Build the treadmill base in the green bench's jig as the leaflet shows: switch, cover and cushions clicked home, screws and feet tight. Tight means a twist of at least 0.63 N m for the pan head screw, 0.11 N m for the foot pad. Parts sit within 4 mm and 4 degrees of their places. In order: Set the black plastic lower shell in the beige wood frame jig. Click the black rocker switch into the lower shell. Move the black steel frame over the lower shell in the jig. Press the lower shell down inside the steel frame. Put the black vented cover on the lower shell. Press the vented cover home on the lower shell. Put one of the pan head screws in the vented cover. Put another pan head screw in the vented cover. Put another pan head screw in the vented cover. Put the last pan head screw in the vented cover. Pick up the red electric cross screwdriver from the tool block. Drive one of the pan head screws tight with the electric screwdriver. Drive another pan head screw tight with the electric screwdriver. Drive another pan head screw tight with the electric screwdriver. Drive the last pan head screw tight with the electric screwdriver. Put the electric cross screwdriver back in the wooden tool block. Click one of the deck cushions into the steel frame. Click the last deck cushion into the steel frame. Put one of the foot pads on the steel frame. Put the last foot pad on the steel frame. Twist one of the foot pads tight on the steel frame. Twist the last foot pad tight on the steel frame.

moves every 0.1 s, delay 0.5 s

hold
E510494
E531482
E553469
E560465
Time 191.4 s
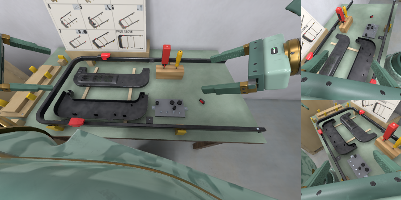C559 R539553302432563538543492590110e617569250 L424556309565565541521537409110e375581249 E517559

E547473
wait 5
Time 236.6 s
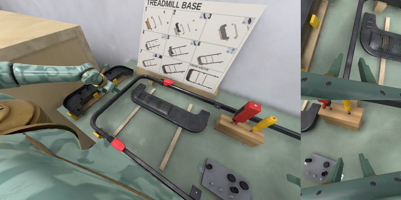C550 R617605254502587550600499497040e608571156 L446616364527587541585499447040e378541300 E532550

L505516508
L504514506
L502510504
L501504502
hold
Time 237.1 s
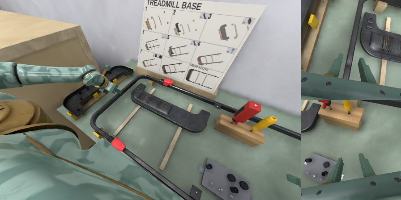C550 R617605254502587550600499497040e608571156 L447618365527587542585500447040e379542301 E532550

hold
L500500500500500500460
hold
hold
L500499499
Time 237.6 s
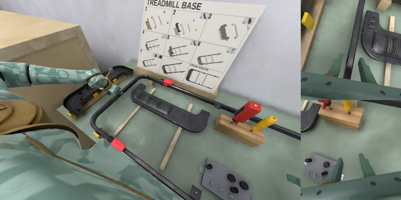C550 R617605254502587550600499497040e608571156 L448624367527587542585500447040e382543306 E532550

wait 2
L500495499
L500491499501500501500
L500482499502500502500
L499474500503500503500
L495470502503500503500
L489473507
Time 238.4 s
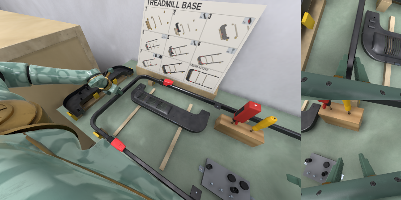C550 R617605254502587550600499497040e608571156 L448624367527587542585500447018e382543306 E532550

L478481514502500501500e493499489
L469489520e493500490
L462493524e494500490
L459494525e494500493
L458495525e497501494
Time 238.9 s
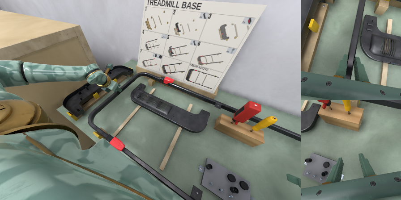C550 R617605254502587550600499497040e608571156 L448616367523587543585504447018e380542304 E532550

L458494526
L458494525
L459494525502500500500
L459494525
L460494525
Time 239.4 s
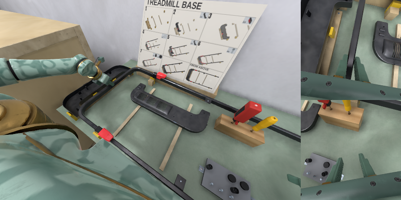C550 R617604254502587550600499497040e608571155 L434612376523587543584504446018e378541299 E532550

L462494522
L466495520
L472497516501500500500
L478498512
L485498507
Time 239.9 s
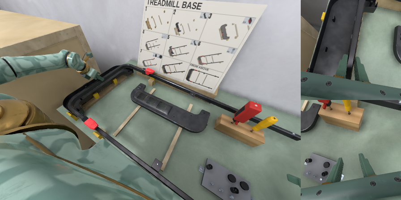C550 R617604254502587550600499497040e608571155 L413612389523587543584504446018e379542300 E532550

L490496504
hold
L498495499501500500500
hold
hold
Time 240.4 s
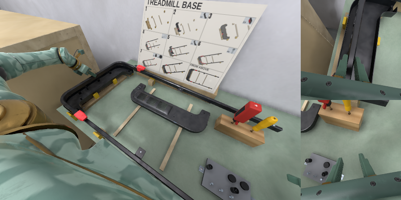C550 R617604254502587550600499497040e608571155 L397613399524587543584503446018e383543307 E532550

L498495499
L497496499
L496499500
L496502500
L497504500500500499500
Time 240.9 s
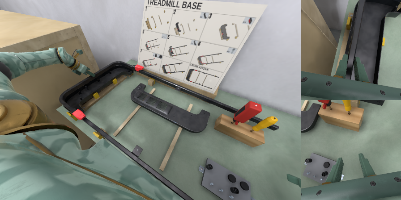C550 R617604254502587550600499497040e608571155 L395613401524587543584503446018e384543308 E532550

L498504499
L498502498
L499501498
hold
hold
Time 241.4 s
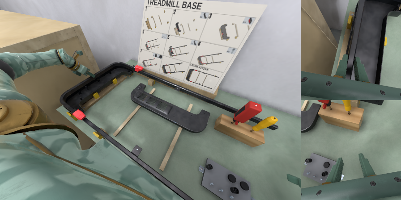C550 R617604254502587550600499497040e608571155 L394616401525587543584502447018e385543309 E532550

L499494498
hold
hold
hold
L500494498
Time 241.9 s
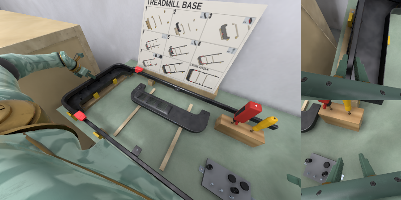C550 R617604254502587550600499497040e608571155 L394619402526587543585501447018e387544311 E532550

L500493497
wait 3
L500496498
L500498498
L500501498500500499500
L500503498
L500503498
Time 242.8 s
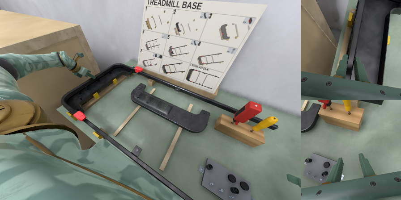C550 R617604254502587550600499497040e608571155 L394619401525587543585502447018e386544310 E532550

L501500498
L501497498500500500500
hold
hold
L501501499500500499512
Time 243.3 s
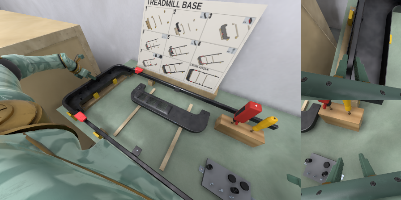C550 R617604254502587550600499497040e608571155 L394622401526587542585500447018e387545311 E532550

hold
hold
hold
hold
hold
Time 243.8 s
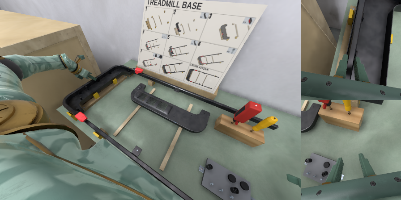C550 R617605254502587550600499497040e608571155 L394622402526587542585500447020e388545312 E532550

L498498497
L497495496
L497490495
L498487494
L504488493
L514489492
L529489488499500501500
